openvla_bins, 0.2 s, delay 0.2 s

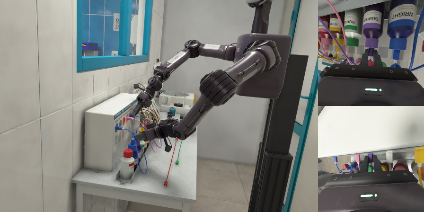R -136 46 1305, -55 81 -21, 9 31 95, 14. L -102 146 1168, -79 24 56, -54 15 -83, 14. Base. Camera 555, 8 -97 -22

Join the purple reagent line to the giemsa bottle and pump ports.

129 128 128 128 128 128 68 129 128 128 128 128 128 68 128 128 128
